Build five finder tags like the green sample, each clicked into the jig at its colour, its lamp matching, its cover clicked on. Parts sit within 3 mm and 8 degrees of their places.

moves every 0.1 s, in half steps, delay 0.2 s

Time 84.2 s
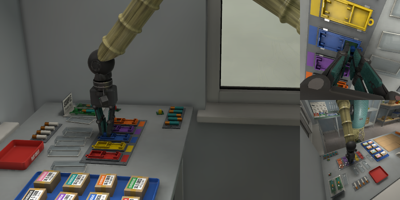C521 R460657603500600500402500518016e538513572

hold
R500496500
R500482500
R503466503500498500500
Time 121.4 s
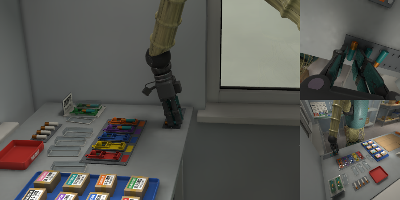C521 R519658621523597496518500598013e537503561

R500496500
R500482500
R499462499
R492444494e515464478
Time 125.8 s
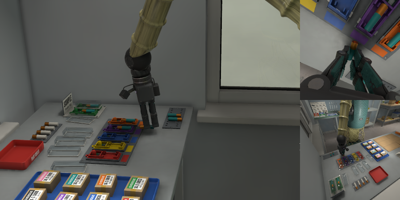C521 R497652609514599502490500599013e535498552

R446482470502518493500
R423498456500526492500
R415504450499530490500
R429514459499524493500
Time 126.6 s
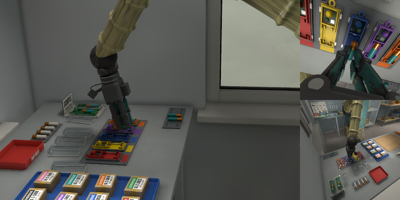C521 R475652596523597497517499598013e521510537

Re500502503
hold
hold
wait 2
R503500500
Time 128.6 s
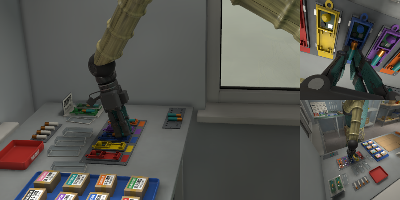C521 R475657596523597496517500599013e519513539

R499508499
R500500500
hold
hold
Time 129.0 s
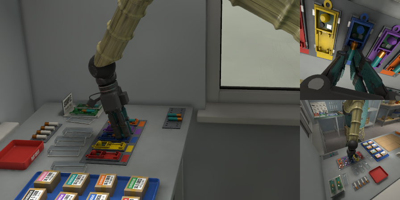C521 R475657596523597496517500599013e519513539

hold
hold
hold
R500498500500500500510
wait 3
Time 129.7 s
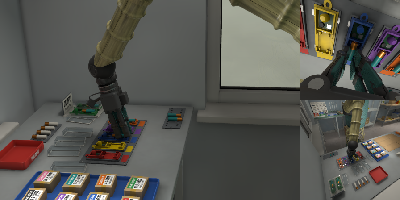C521 R475657596523597496517500599022e519513539

R501496499
R501482499
R501464501
R509448508
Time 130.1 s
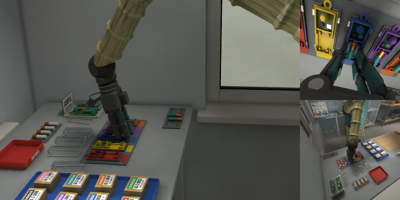C521 R475657596523597496517500599023e519512538

R522446518
R546464539
R566484562500502500500
R579496574e538480557
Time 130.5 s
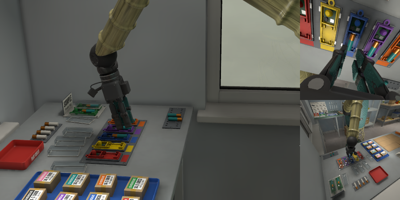C521 R480646600523597496517500599023e524505539

R585500577
R589500579
R588498577500500500500
R587498580
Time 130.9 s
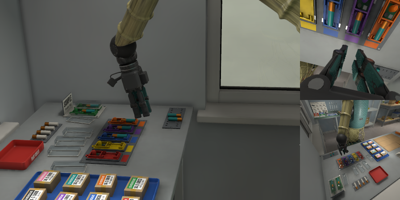C521 R498646617523597496518500598023e532501552

R586504579e542496559
R577518568e536508559
R563530556
R539532535
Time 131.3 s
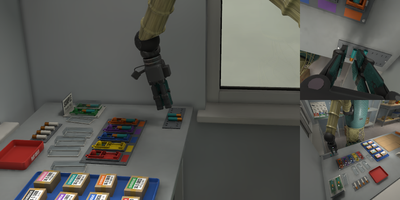C521 R515646632523597495518501598023e541501565

R517524517
R505510503
hold
R499498499501500501500
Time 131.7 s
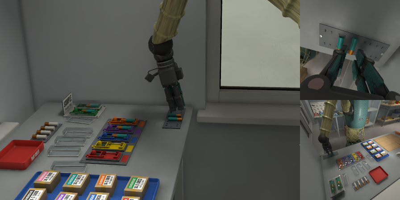C521 R522653639523597495518500598023e542505570

R500500500
hold
hold
hold
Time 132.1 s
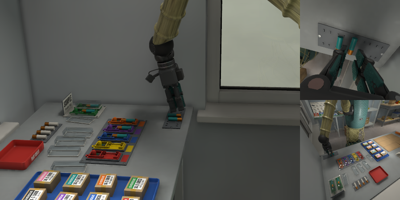C521 R522653639522597496518500598023e543504570

R497498497
R496498496
hold
hold
hold
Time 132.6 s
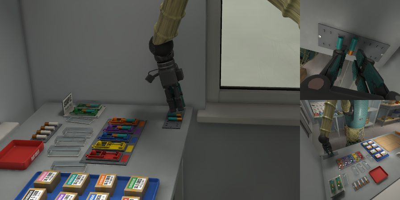C521 R522653638522597496518500598023e542504570

R503504500
R504512502
R503520500
R501522501
R501518499
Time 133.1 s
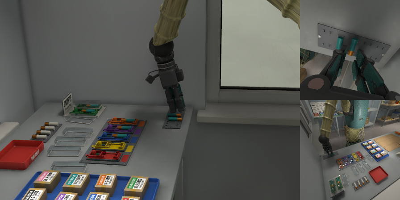C521 R522655639522597496518500598023e542506571

R501512499
hold
R500500500500500500477
hold
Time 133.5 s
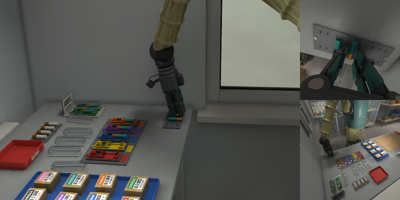C521 R523658639522597496518500598023e541508572

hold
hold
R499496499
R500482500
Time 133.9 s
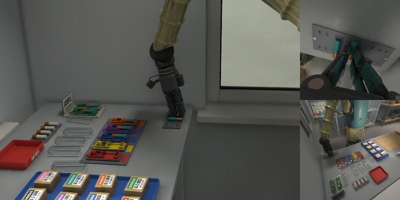C521 R523658639522597496518500598013e541508572

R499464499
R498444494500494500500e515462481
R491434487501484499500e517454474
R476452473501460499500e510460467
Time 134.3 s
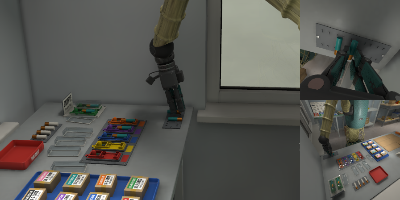C521 R522649638522597497515500599014e543503569

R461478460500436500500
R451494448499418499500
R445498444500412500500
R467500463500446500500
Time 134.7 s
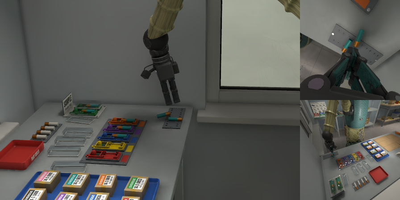C521 R513645629521597508464500593000e544496562

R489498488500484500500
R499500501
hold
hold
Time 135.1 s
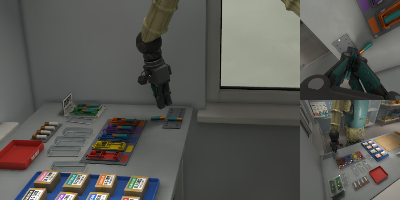C521 R510645626520597512450500587000e544494559

R498504507500512500523
R495512521500524500500
R489526536500542500500
R486536545500556500500
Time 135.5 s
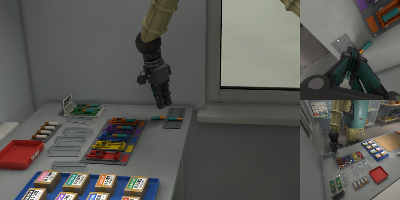C521 R509646629521597509462500592022e542496560

R488532538500548500500
R491520526500532500500
R497506511501516501500
R499500501
